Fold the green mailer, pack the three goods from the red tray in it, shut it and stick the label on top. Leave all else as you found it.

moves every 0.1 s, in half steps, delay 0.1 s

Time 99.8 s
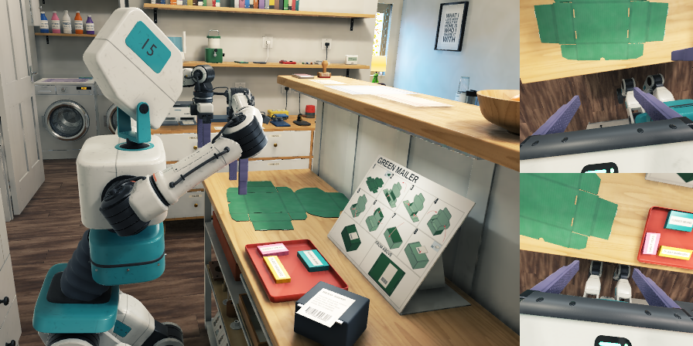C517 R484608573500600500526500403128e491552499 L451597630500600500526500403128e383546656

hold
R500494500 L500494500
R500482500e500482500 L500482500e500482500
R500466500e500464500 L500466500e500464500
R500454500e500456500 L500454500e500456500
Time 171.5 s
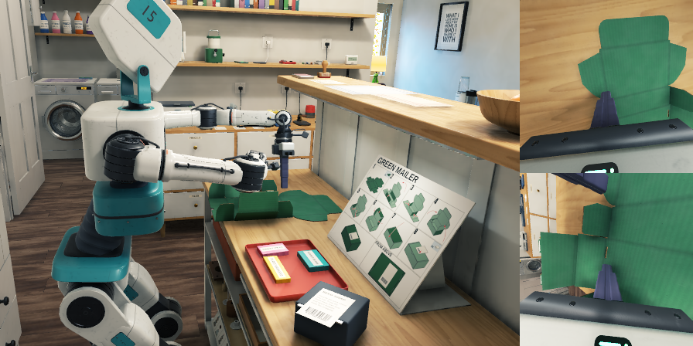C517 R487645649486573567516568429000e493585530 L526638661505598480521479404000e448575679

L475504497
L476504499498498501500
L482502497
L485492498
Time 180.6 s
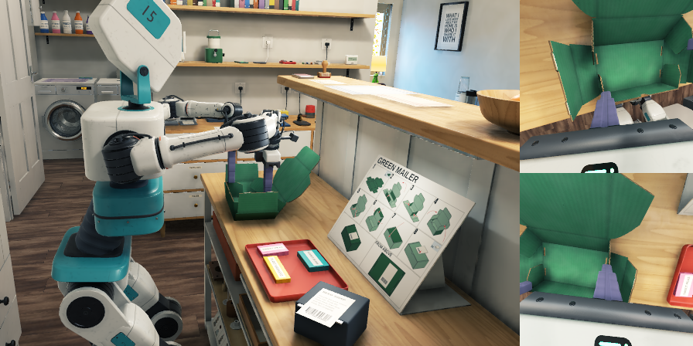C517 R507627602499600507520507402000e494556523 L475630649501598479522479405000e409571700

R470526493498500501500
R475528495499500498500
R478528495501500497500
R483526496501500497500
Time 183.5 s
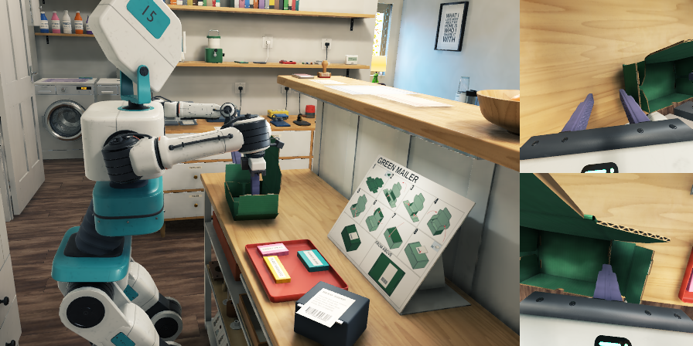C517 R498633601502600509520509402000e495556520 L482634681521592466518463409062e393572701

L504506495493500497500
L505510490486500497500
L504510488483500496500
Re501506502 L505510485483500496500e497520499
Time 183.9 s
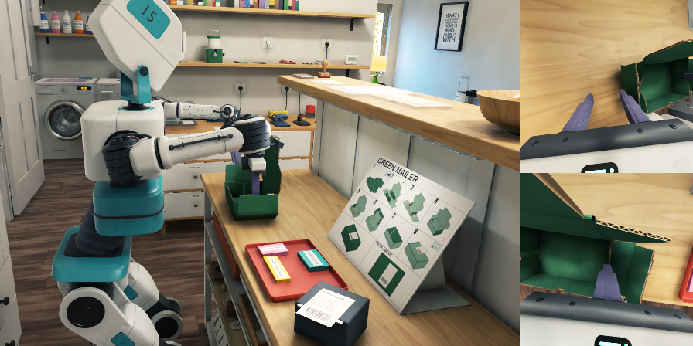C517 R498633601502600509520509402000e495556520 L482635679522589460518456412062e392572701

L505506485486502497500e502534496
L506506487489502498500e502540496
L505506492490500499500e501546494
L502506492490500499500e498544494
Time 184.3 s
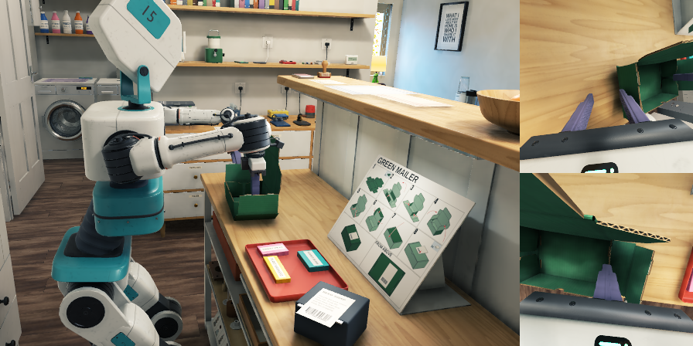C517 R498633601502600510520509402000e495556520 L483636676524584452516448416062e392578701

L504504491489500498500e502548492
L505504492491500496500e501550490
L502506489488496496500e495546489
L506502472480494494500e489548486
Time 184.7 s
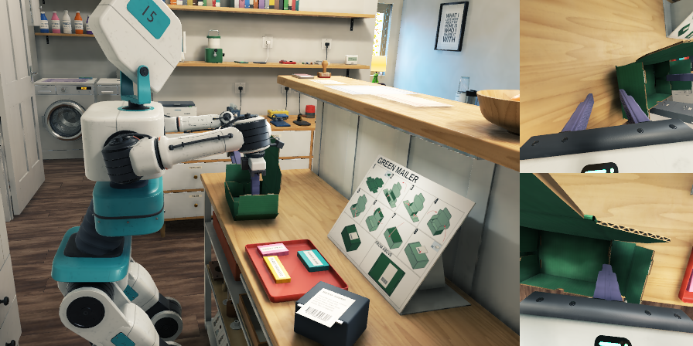C517 R498633601502600510520509402000e495556520 L483636674526580445515441421062e392589699

L510496456474492488500e481554481
L512486448478490483500e465542482
L512476445488486481500e455518489
L512470448505484485500
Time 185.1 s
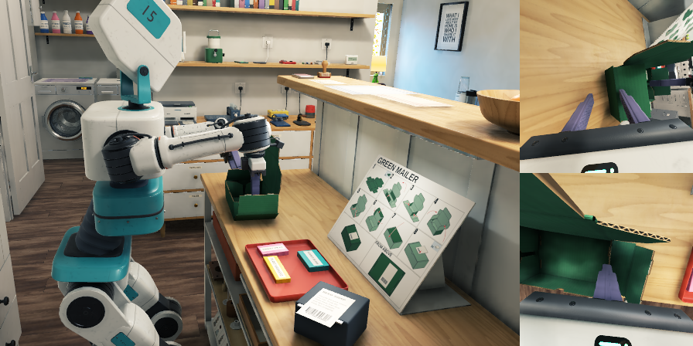C517 R498633601502600509520509402000e495556520 L485634665538566435513427433062e387599695

L510472453520486490500
L511480457528492496500
L510490463532496501500
L507498467531500504500
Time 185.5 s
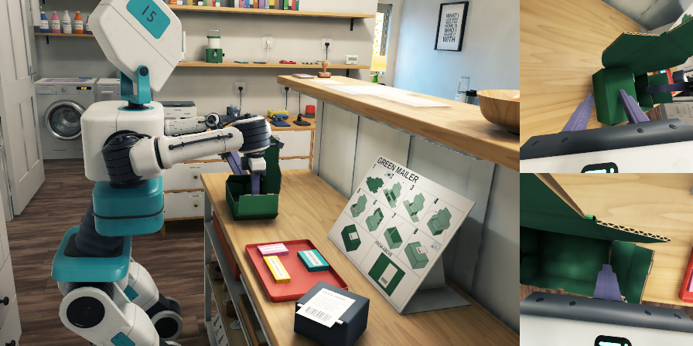C517 R498633601502600509520509402000e495556520 L487629655547573451515438423062e381594696

L506500472528500506500
L506500487
L503502498503500501500
hold
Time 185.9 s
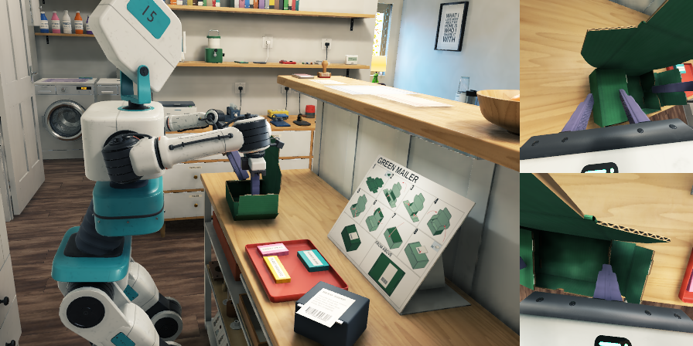C517 R498633601502600510520509402000e495556520 L488628650546581463517451414062e387589699

hold
L502502499
hold
L501504502503500501466
L499510510508500502500
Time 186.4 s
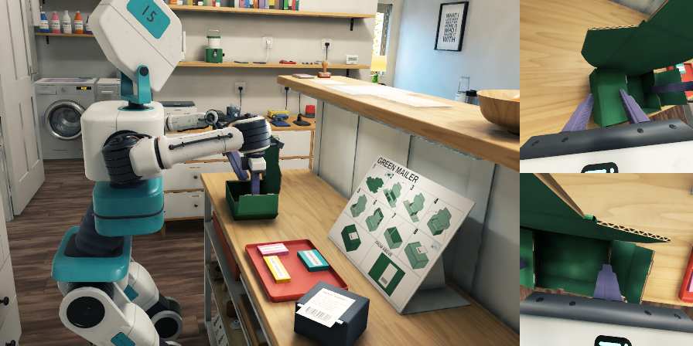C517 R498633601502600510520509402000e495556520 L488628650546581463517451414062e387589699

L497516514512500504500
L499516506517500504500
L502512492522500505500
L502518492526500507500
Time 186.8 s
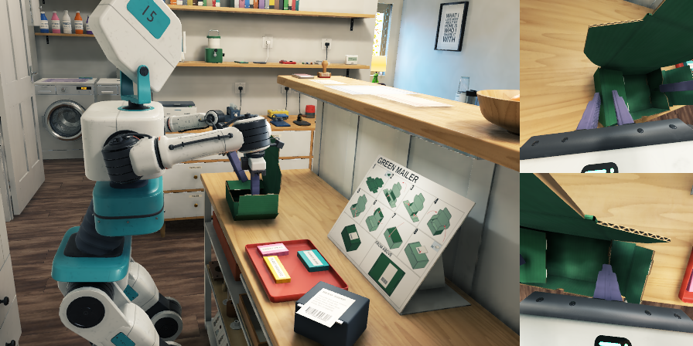C517 R498633601502600509520509402000e495556520 L487630652545585471518459410029e389590698

L501524494529500508500
L502532496531500508500
L502536496531500508500
L502538499530500507500
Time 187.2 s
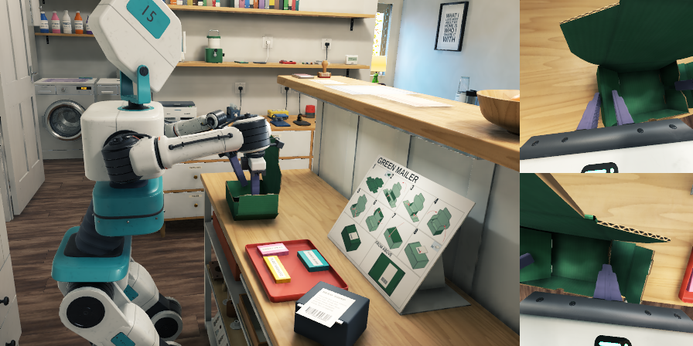C517 R498633601503600510520509402000e495556520 L487634651541591490520481404028e401597696

L502538499526500507500
L503536501515502505500
L500528504
L498520511498500501500
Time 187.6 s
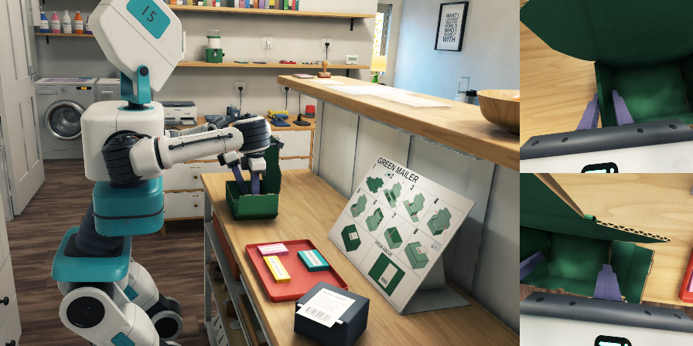C517 R498633601502600510520509402000e495556520 L488640651537592508520501402028e410603692

L497510518
hold
hold
hold
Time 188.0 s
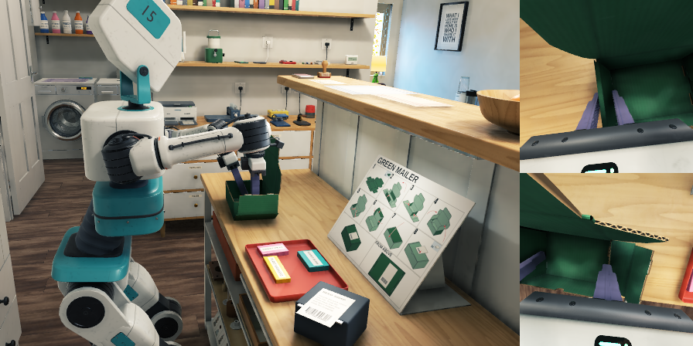C517 R498633601503599510520509402000e495556520 L487642652538592507520499402029e407602693

R499518498 L498506508501500502471
hold
hold
hold
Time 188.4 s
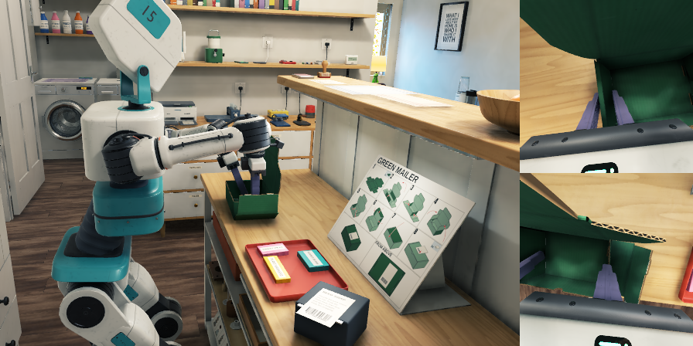C517 R498633601503599510520509402000e495556520 L487642652538592506519498402028e406601694

hold
L499510506
L499514506
L500518504
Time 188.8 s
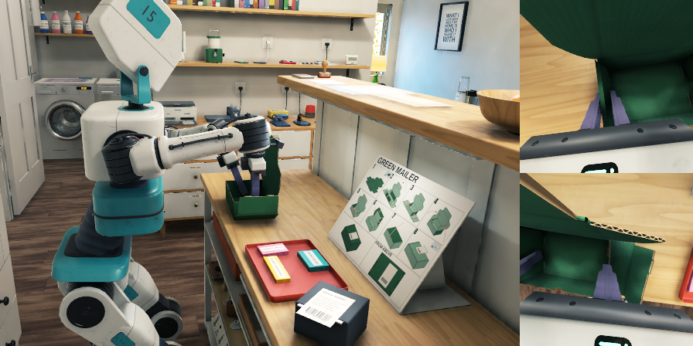C517 R498633601503599510520509402000e495556520 L487642653538592505520497402020e406601694

L500520504
hold
hold
L499514506
L499508506504500502500
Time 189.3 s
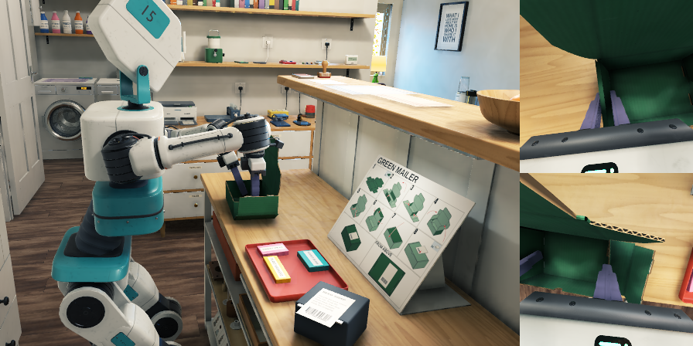C517 R498633601503599510520509402000e495556520 L487642653538592506520498402020e406601694

L500504504
L500500504
hold
hold
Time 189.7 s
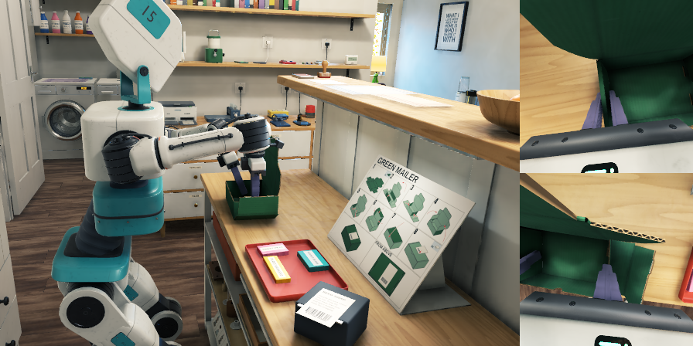C517 R498633601503600510520509402000e495556520 L487641653537593506520498402015e406601694

hold
hold
L501508494
L501512494
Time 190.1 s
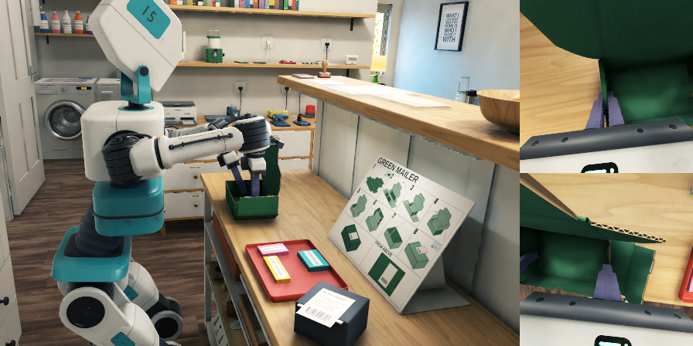C517 R498633601503600509520509402000e495556520 L487641654537593508520500402008e407601694

L501518494
L501522494
hold
L501522494
hold
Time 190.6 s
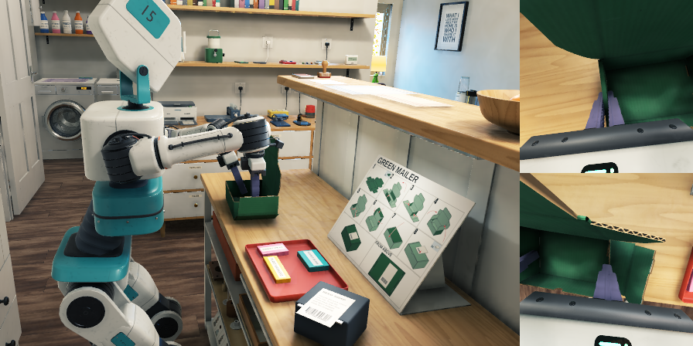C517 R498633601503599510520509402000e495556520 L487641654537593508520501402009e406601694

hold
L501522494
L501518497504500502500
L501510502514500503500
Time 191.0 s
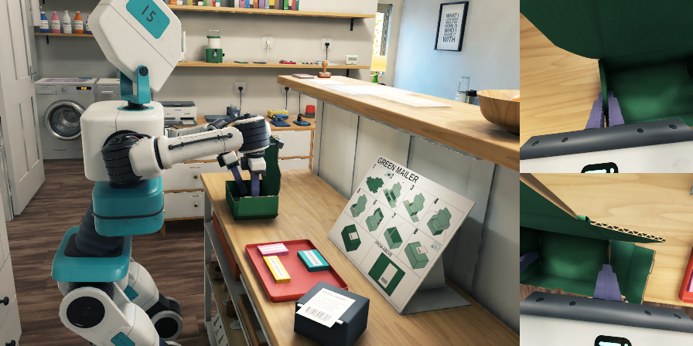C517 R498633601503599510520509402000e495556520 L487641654537592508520501402009e406601694

L502506506522500505500
L500506507528500506500
L500506507525500505500
L500508504
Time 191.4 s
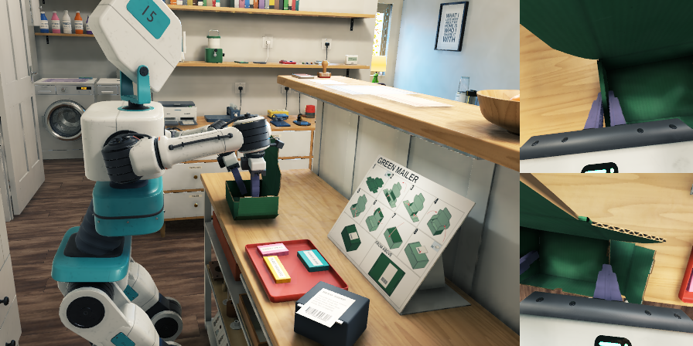C517 R498633601503600510520509402000e495556520 L487641654536592517520511403013e411603692

L501508502503498501500e504492502
L500508500492498498500e483480514
L502508499486500497500
L502508499486500497500
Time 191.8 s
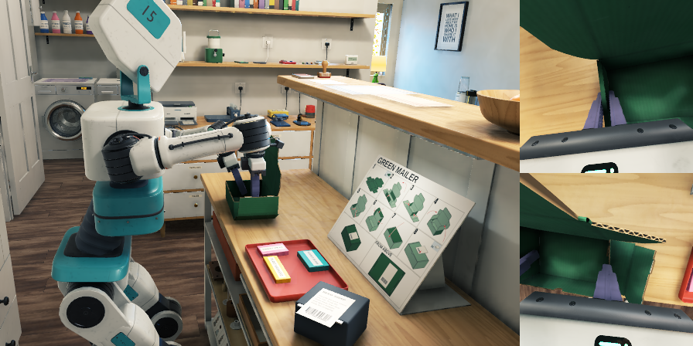C517 R498633601503600509520509402000e495556520 L487641654536592516520509402012e410600693

L500506500492500498500
hold
L501504502
hold
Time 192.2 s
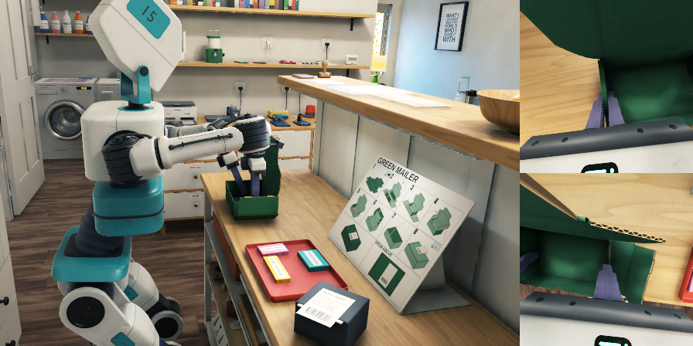C517 R498633601503600510520509402000e495556520 L487642654538592508520500402009e406598695

hold
R498506501499500503540
R498488501499500503540
R499446498497500499540
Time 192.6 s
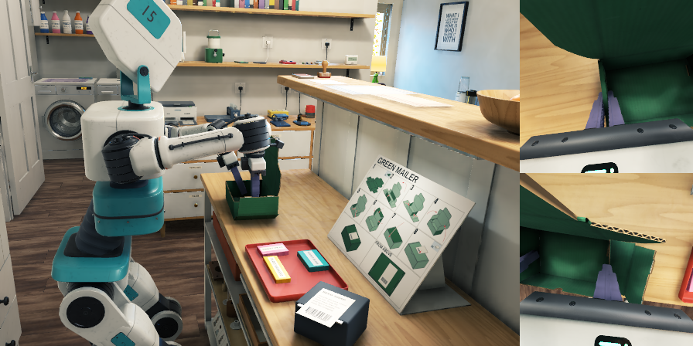C517 R498633601502600509520509402000e495556520 L487642654538592508520501402009e406598695

R502408489496500498540
R509414461500500496532
R515438431506500494500e498462416
R520472409512500497500e501484386
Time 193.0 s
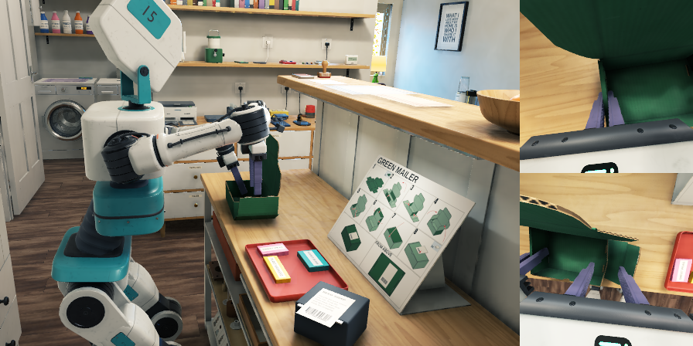C517 R498618597504600508520507402061e494548516 L487642654538592508520501402009e406598695

R524498399513500499500
R523510395514502500500
R520510402514502500500
R512508440
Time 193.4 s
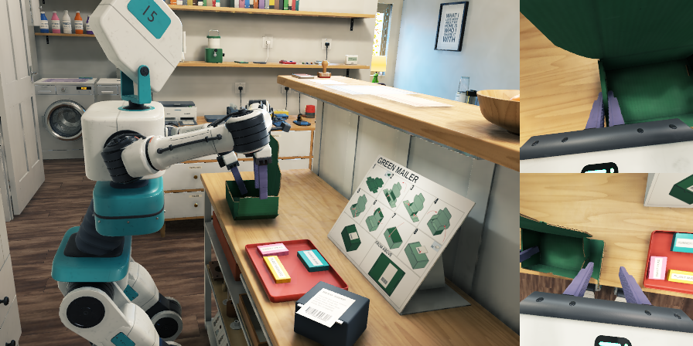C517 R503615575506598519520517404061e493549488 L487642654538592508520501402009e406598695

hold
R501502502
hold
hold
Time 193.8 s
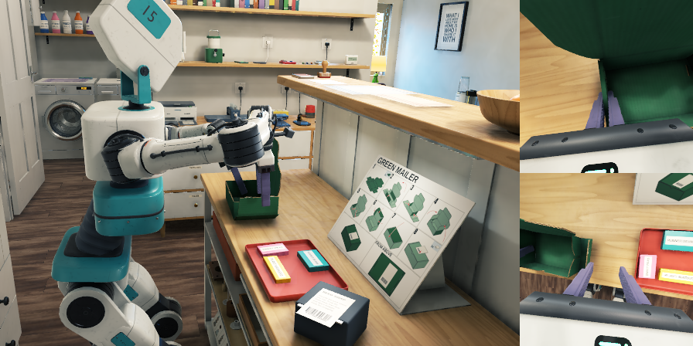C517 R504616568506597522519521404061e490552478 L487642654538592508520501402009e406598695

hold
R500532507510500501500
R500564514519502500500e497538469
R498576515521502499500
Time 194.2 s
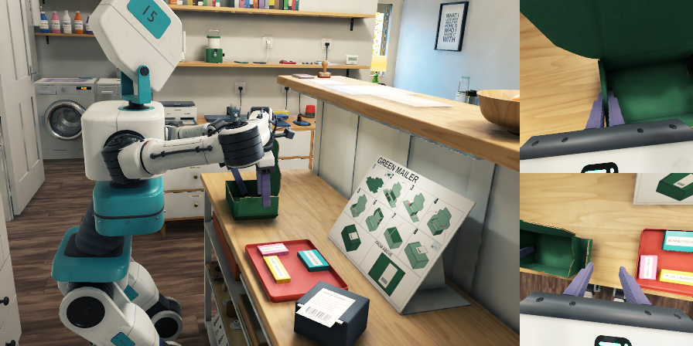C517 R505618568506597525519523405061e490554477 L487642654538592508520501402009e406598695

R496572517519500500500
R495560522524500504500
R495544529530500507500
R493526533533500507500
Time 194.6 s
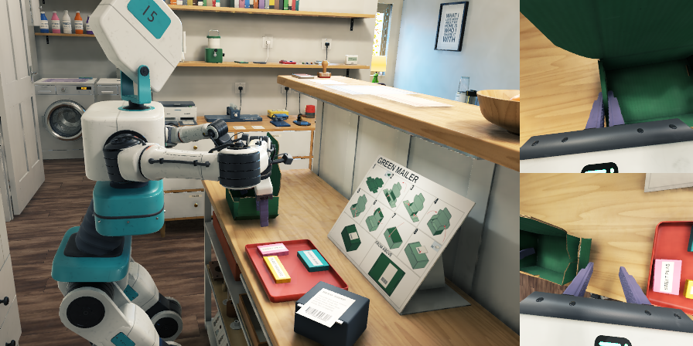C517 R504634572506591540518539410061e489564471 L487642654538592508520501402009e406598695

R491510539535502506500
R492500543534504502500
R492496548535506499500e489528483
R490488554533510496500
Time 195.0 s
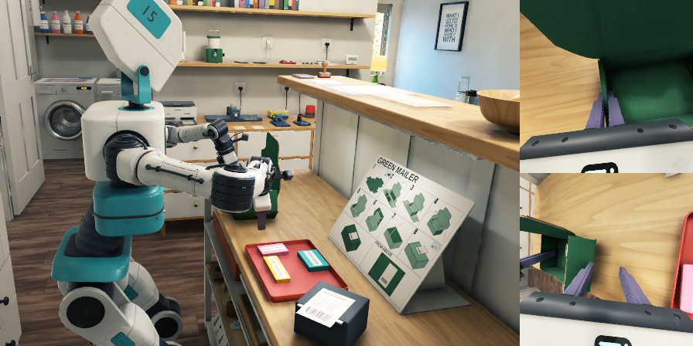C517 R502637581503578562515561422061e486574465 L487642654538592508520501402009e406598695

R486480556526512493500
R483472558509514487500
R487468554491516482500
R492472548478512481500
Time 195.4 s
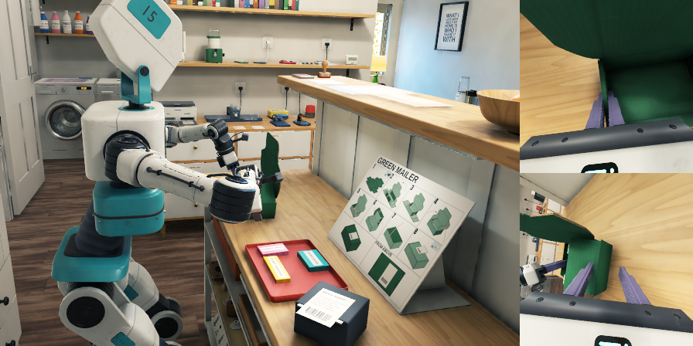C517 R499633592514566574513573433061e487579468 L487642654538592508520501402009e406598695

R496484538471508485500
R495494534467504490500
R494500532467500493500
R496502519478500495500 L500504500498500501500
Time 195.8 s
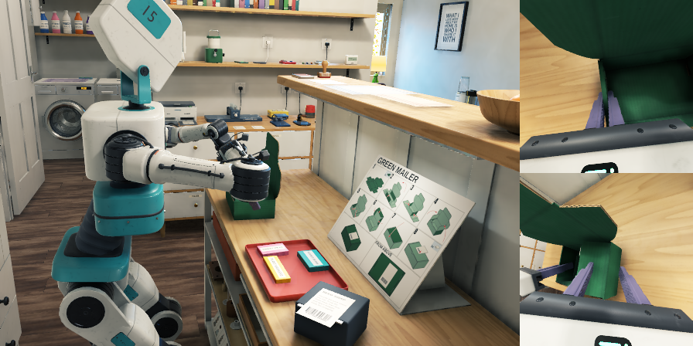C517 R498628601526577559516557419061e496573489 L487642654538592509520501402009e406598695

hold
hold
hold
hold
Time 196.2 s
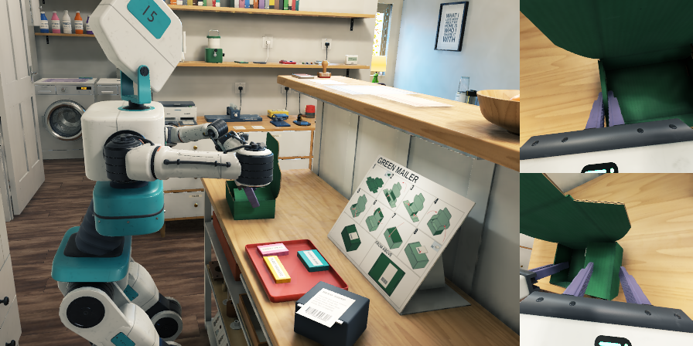C517 R497629604528581551517548414061e497569497 L487642654538592508520501402009e406598695

hold
hold
R503508493494500499466
R504514488489498498500
R502514496483500496500
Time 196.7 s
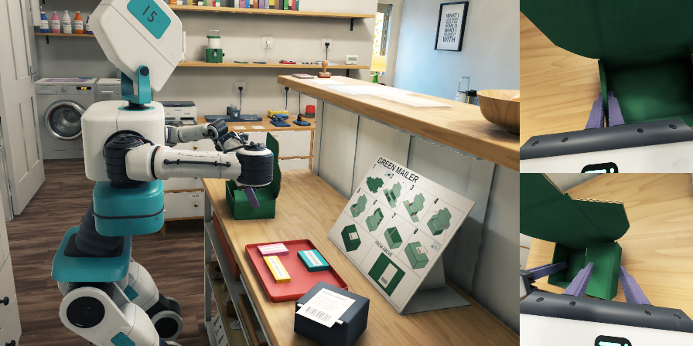C517 R498630603528582549517546413061e497569497 L487642654538592508520500402009e406598695

R500512507478500495500e502474556
R498514511473500496500e499468569
R500520507470500493500e495474574
R499528506470500493500e492486576
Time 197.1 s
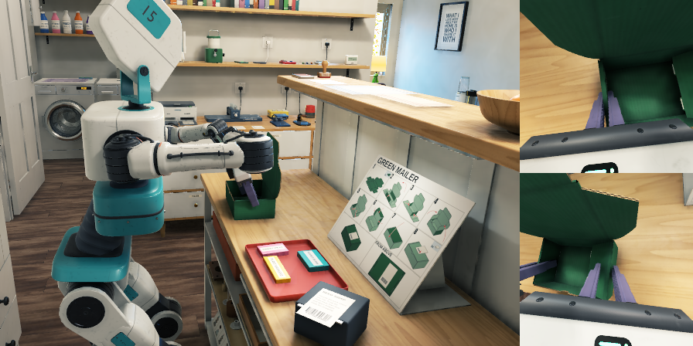C517 R498632603531589534519529406028e498564507 L487642654538592508520501402009e406598695

R499534506468500494500
R499540503469500496500
R499540503473500496500
R500536500483500496500
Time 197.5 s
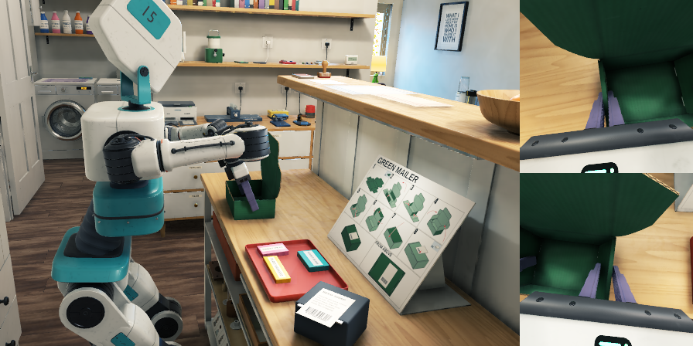C517 R498638604536593512519505402029e495562523 L487642654538592508520501402009e406598695

R500530496
R502518489
R504508483
R505506485
